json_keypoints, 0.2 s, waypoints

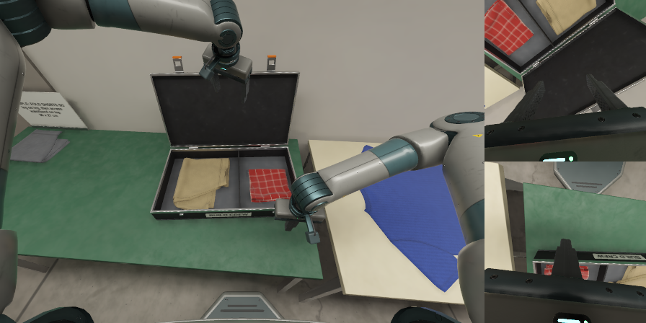R 382 -158 187, 8 0 -100, 9 100 1, 0. L 738 40 479, 49 0 -87, 36 91 21, 91. Base. Head 0 49. Camera 135 -1 808, 66 0 -75, 0 -100 0
{"right": {"points": [371.6, -157.7, 306.9, 380.8, -167.9, 187.3, 382.6, -147.9, 187.4]}, "left": {"points": [679.4, 39.4, 583.9, 757.8, 90.3, 490.4, 717.7, -10.5, 467.6]}, "base": [0.0, 0.0, 0.000], "head": [0.000, 0.849]}

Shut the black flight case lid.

{"right": {"points": [362.4, -151.4, 302.1, 373.0, -161.1, 182.5, 373.0, -141.1, 182.6]}, "left": {"points": [713.7, 48.5, 603.0, 793.5, 102.9, 511.7, 766.4, -6.3, 494.0]}, "base": [0.0, -0.2, 0.000]}
